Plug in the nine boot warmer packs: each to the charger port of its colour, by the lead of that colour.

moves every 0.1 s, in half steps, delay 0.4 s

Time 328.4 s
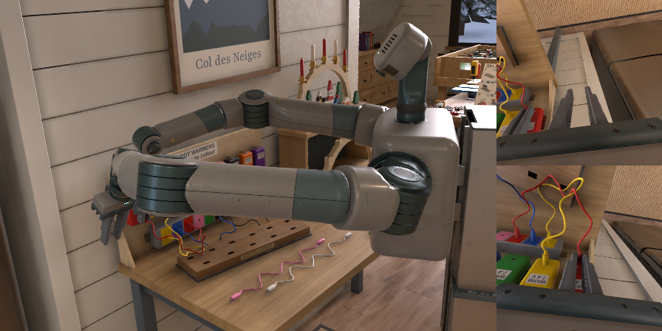C519 R408664595481597517433500425011e497590621 L397655546463587533433500426027e457582451

R488506510
R497506504
R500506502
hold
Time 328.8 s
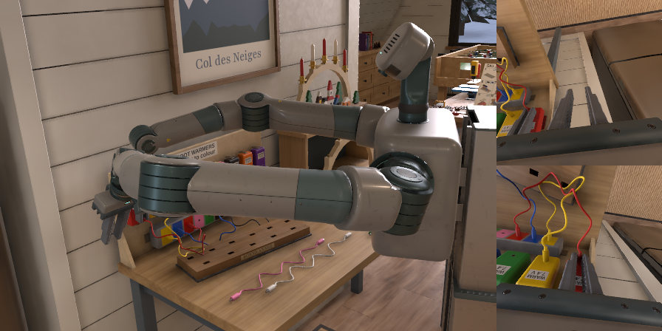C519 R407664596483597517433501425011e496592619 L398654546463587533433500426027e457582451

hold
hold
hold
hold
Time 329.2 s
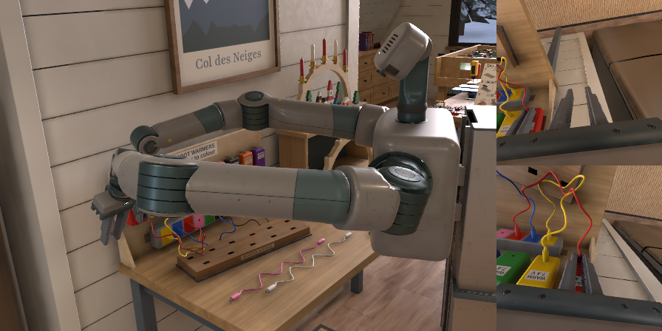C519 R407665596481597517433500425011e496591621 L397655547463587533433500426027e457582452

R497504504500500500515
hold
hold
R500504502
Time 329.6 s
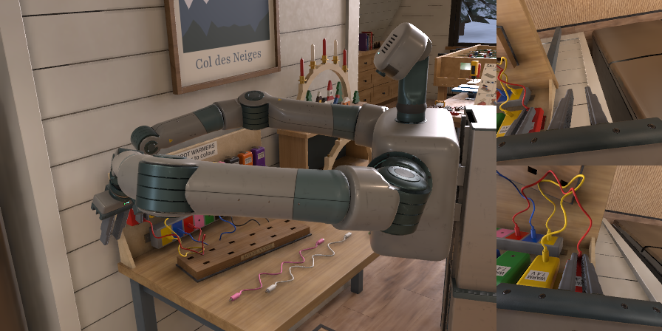C519 R407665596481597518433500425011e497590621 L397655546463587533433500426027e457582451

R502490498 L510502501500498500500
R509468495500502500500 L528502502500494500500
R529448498500504502500 L554500502500486498500
R560442506500508502500 L583498502498476498500
R588452519502510502500 L601496500498468498500
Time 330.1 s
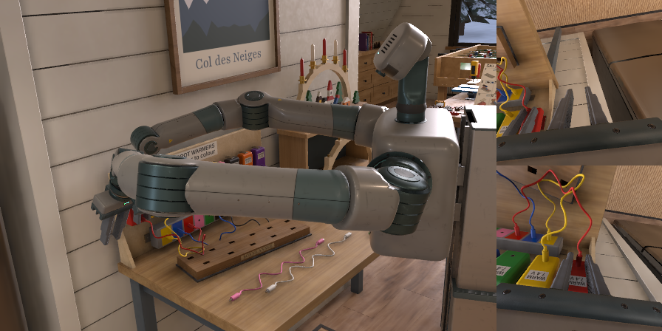C519 R407665596481597518433500425026e497590621 L397655546463587533433500426027e457582451

R609470530502512502500e552438578 L607494503496466497500e510458497
R610486534502512500500 L599496502497468495500e509462505
R600496532502510500500 L585496500497472495500e507468505
R581500526502508500500 L567498499499476496500e506478503
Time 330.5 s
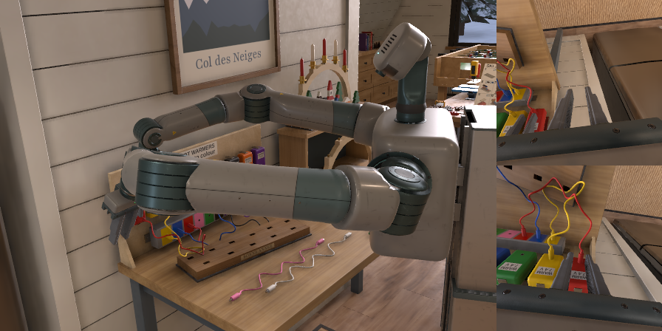C519 R413656596480596519431500427026e501582629 L407654546460587530440500420027e458578450

R560500521 L548498501499482496500e506480503
R538502514500504498500 L530500500
R519502509 L516502502498494498500
hold
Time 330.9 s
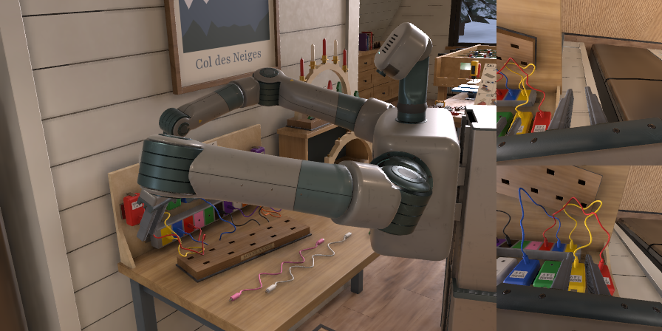C519 R431652601479595522427500432026e510575643 L424653546457588521456500410027e459572453

L500504502
hold
hold
B499497496
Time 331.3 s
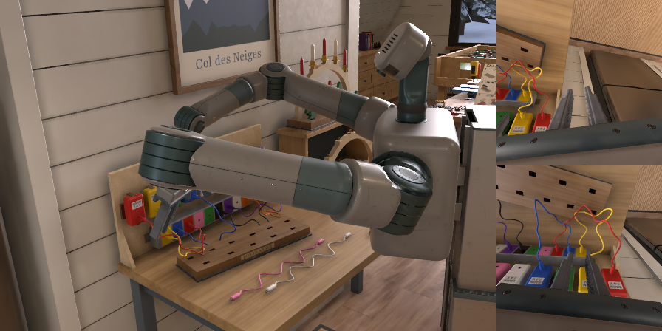C519 R438652603480595522425500433026e513574646 L429652546457588518462500407027e460570455

B494489485
B487478470
B480467455
B475458443
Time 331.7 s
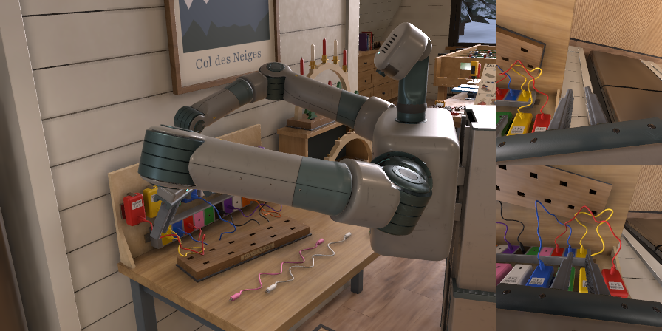C519 R438652603480595523425500434026e514574646 L430652546457589518462500407027e460570456

B471452434
B469449430
B469450430
B471453435
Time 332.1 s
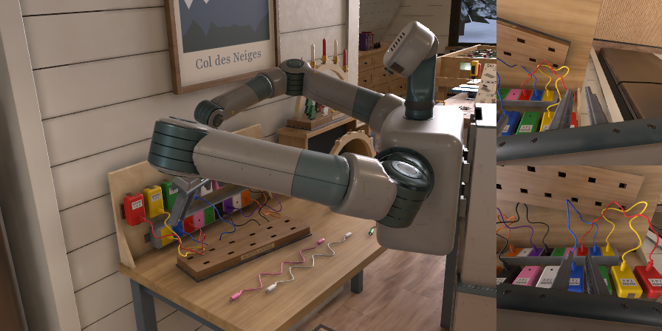C519 R461652633484595525417501444026e541574666 L445652577460589523451500413027e464570483

B475459442
B480467453
B487477468
B494489484
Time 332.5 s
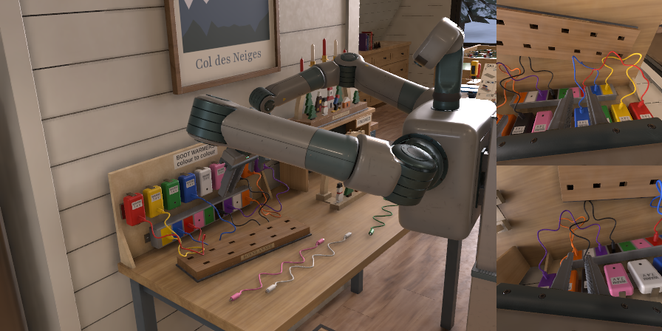C519 R507652674488595527408500462026e590574689 L481652622465588530434499425027e478570526

R488506498
hold
hold
L505500505
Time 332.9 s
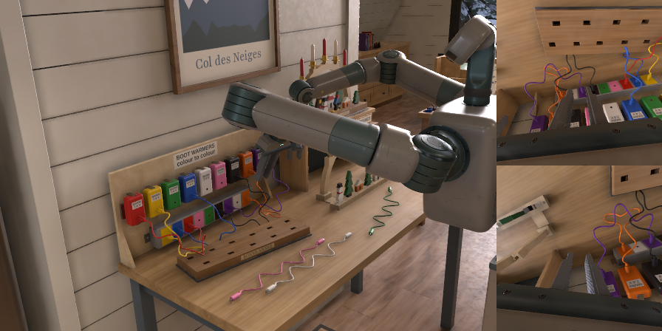C519 R532652690491596528404500471026e614575695 L500652642468589533427499432027e487572545

hold
hold
hold
hold
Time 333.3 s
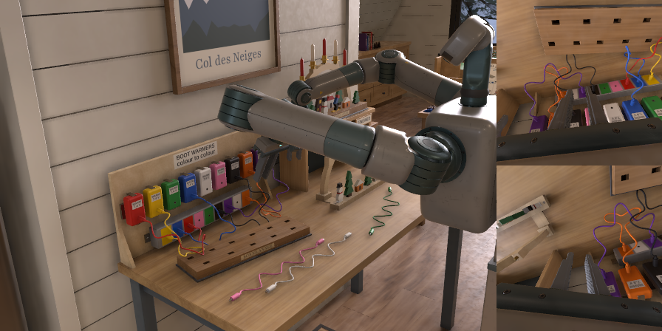C519 R531652689492595529404500471026e614575695 L499652641468589534427500432027e487571545

hold
hold
hold
R519508507500502500500 L516506498500492500500
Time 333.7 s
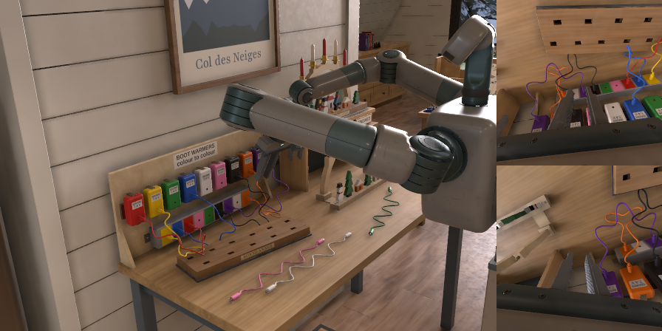C519 R531652690492595529404500471026e615575695 L499652642468589534427500432027e487571546

R541512512502504500500 L537510493498484500500
R568516520502508500500 L562512489498472498500
R583518524504510501500 L577514487496464497500
R593520527502514500500 L583516483496458497500
R595522526504514501500 L585518484497454495500
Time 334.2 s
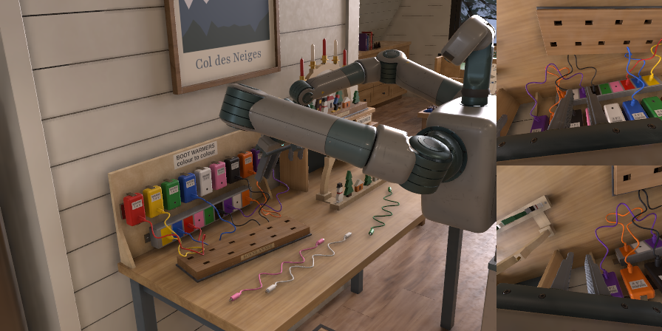C519 R534653690492595529404500472026e617575697 L501653641467589533430500429027e488571547

R595522526502514500500 L585520484499452496500e543480579
R593520525504514501500 L585522484499452496500e547482579
R593520525504514499500 L583524483499452496500e549486580
R593522527504514499500 L583526485497454495500
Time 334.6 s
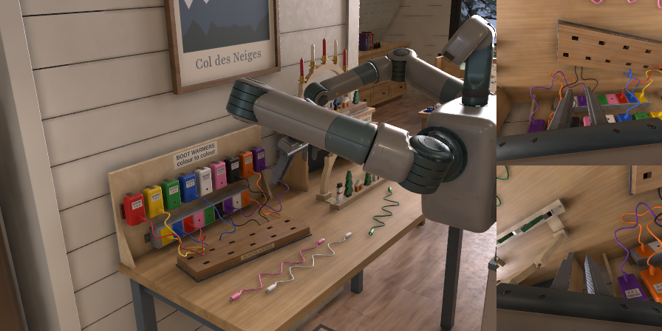C519 R549655694493595532402500479026e629574703 L515655638462590523448500415027e493569559

R593522527504514499500e586494518 L583528485497454493500
R593524527504514499500e589498517 L583530487499452494500
R593524527504514499500e587500512 L583530487499452494500
R591526527504514499500 L583532487501452494500
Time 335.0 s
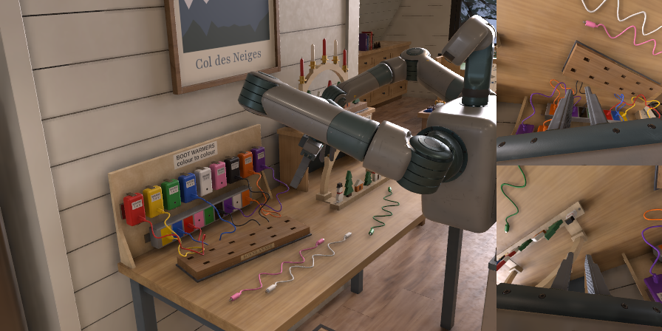C519 R566658699495594535401500487026e642575707 L530658635459591511474500403027e500569573

R591526527504514499500 L583534487501454494500
R589528527504514499500 L581536487501452494500
R589530527506516499500 L580536489501452494500
R589532527506516499500 L580536489501452494500
